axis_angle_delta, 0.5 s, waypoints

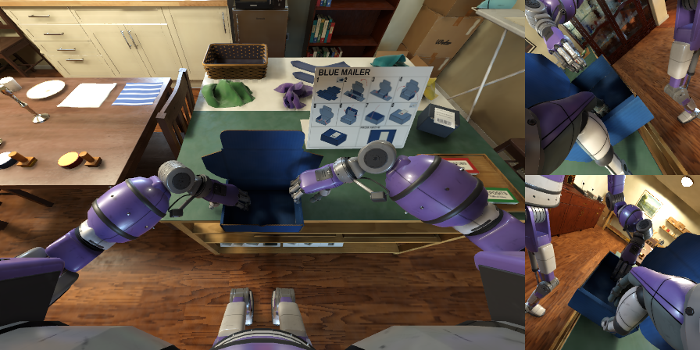R 325 -130 94, 0 7 -100, 0 100 7, 29, tips 15 25 125, 21 69 125, 4 69 126, -12 70 122. L 330 113 19, 9 4 -100, -1 100 4, 96, tips 15 13 123, 21 -106 124, 4 -107 125, -12 -107 121. Base. Head 0 57. Camera 99 1 578, 54 0 -84, 0 -100 0

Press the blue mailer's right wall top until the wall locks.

right position: 0.1 -0.6 -1.5; rotation: 0.00 -0.50 0.87 0.3; thumb: 0.0 0.0 0.0; index: 0.0 0.0 0.0; middle: 0.0 0.0 0.0; ring: 0.0 0.0 0.0
left position: -0.3 0.1 -1.0; rotation: 0.92 0.38 -0.05 2.6; thumb: 0.0 -0.1 0.0; index: 0.0 0.0 0.0; middle: 0.1 -0.4 0.0; ring: 0.0 0.0 0.0
base: 0.0 0.0 0.0
